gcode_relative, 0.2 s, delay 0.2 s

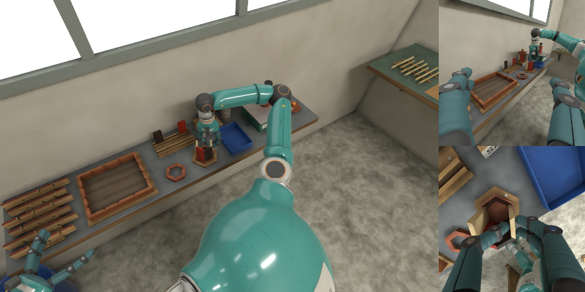R 427 -279 102, -6 -3 -100, -77 -63 7, 9, tips 0 -13 145, 12 14 146, -12 14 146. L 421 333 250, 34 -94 -7, -94 -34 -4, 126, tips 0 75 145, 12 -74 147, -12 -74 147. Base. Camera -31 224 937, 39 -48 -78, -78 -63 0

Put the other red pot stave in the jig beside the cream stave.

T1 G91 G1 X34.8 Y-2.8 Z9.7 A0.3 B-0.5 C-8.2 S25.6
T1 M100 (thumb) 0.0 -0.5 1.1
